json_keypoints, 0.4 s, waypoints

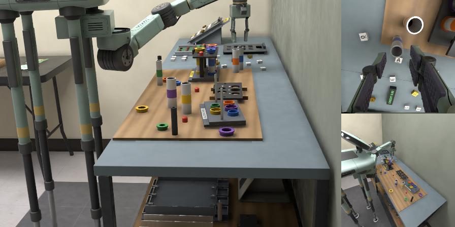R 769 269 157, 0 0 -100, -100 -4 0, 41. Base. Camera 385 -1836 502, 2 95 -31, 100 -4 -5
{"arm": {"points": [769.4, 268.3, 277.2, 799.6, 269.9, 157.1, 739.0, 267.3, 157.2]}, "base": [0.0, 0.0, 0.000]}

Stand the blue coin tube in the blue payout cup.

{"arm": {"points": [771.1, 267.7, 225.4, 801.3, 269.3, 105.3, 740.7, 266.7, 105.4]}, "base": [-0.1, 0.0, 0.000]}
